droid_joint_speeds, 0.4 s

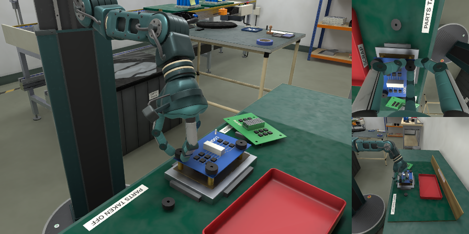R joints -18 9 84 -17 -56 -154, 486 100 85, 0 -1 -100, -100 6 0, 22, tips 0 -19 152, 17 10 152, -17 10 152. Torso joints 835. Base. Camera 944 -140 428, -80 40 -46, 45 90 0

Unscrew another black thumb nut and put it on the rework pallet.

[-0.15, 0.11, -0.13, -0.63, -0.39, 1.14, 0.78, 0.000, -0.016, -0.001, 0.014, 0.010, 0.001, -0.015, 0.010, 0.001, 0.000, 0.000, 0.000, 0.000]
